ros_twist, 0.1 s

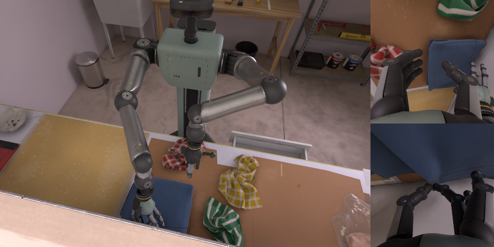R 812 -54 931, 50 1 -87, 2 100 3, 0, tips 0 -9 145, 23 82 143, 0 8 147, -23 78 145. L 561 107 1012, 26 0 -97, 97 -1 26, 39, tips 0 29 145, 23 -28 147, 0 -28 147, -23 -28 147. Base. Camera 1030 170 1979, -60 -12 -79, -20 98 1

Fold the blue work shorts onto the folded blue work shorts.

right_twist: {linear: {x: -0.004, y: -0.019, z: -0.003}, angular: {x: 0.12, y: 0.00, z: 0.02}}
right_gripper: {position: 0.000}
right_thumb: {thumb_x: 0.000, thumb_y: 0.000, thumb_z: 0.000}
right_index: {index_x: 0.000, index_y: 0.009, index_z: -0.003}
right_middle: {middle_x: 0.000, middle_y: 0.000, middle_z: 0.000}
right_ring: {ring_x: 0.000, ring_y: 0.000, ring_z: 0.000}
left_twist: {linear: {x: 0.000, y: 0.000, z: 0.000}, angular: {x: 0.00, y: 0.00, z: 0.00}}
left_gripper: {position: 0.040}
left_thumb: {thumb_x: 0.000, thumb_y: 0.000, thumb_z: 0.000}
left_index: {index_x: 0.000, index_y: 0.000, index_z: 0.000}
left_middle: {middle_x: 0.000, middle_y: 0.000, middle_z: 0.000}
left_ring: {ring_x: 0.000, ring_y: 0.000, ring_z: 0.000}
cmd_vel: {linear: {x: 0.000, y: 0.000}, angular: {z: 0.00}}
